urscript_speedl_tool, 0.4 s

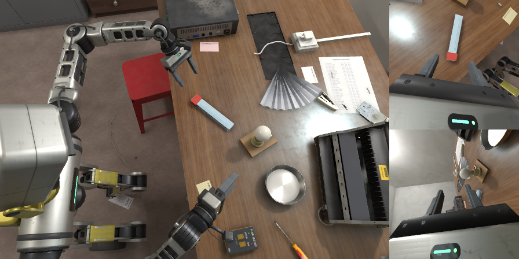R 120 778 133, 66 21 73, 0 96 -27, 51. L -18 853 550, 45 80 -40, -66 0 -75, 70. Camera 1001, 1 93 36, 100 -1 0

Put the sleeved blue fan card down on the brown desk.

speedl(in_tool([0.000, 0.000, 0.000, 0.00, 0.00, 0.00]), a=5) # right
rq_move(138) # right
speedl(in_tool([0.007, 0.001, -0.016, 0.00, 0.00, 0.00]), a=5) # left
rq_move(93) # left
